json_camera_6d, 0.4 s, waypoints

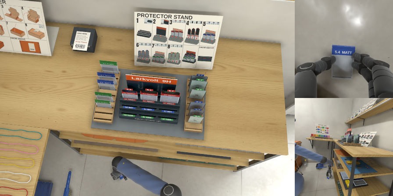R -198 566 2114, -1 37 93, -84 50 -20, 47, tips 0 -35 176, 15 34 178, -15 34 178. Base. Camera 2200, 0 -36 -93
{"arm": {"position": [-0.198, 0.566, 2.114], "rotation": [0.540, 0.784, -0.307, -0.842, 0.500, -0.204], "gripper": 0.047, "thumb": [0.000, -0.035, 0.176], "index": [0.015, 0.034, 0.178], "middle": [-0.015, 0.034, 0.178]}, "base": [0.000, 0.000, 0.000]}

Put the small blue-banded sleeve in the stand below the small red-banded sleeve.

{"arm": {"position": [-0.198, 0.564, 2.109], "rotation": [0.540, 0.784, -0.307, -0.842, 0.500, -0.204], "gripper": 0.032, "thumb": [0.000, -0.032, 0.175], "index": [0.015, 0.031, 0.177], "middle": [-0.015, 0.032, 0.178]}, "base": [0.000, 0.000, 0.000]}
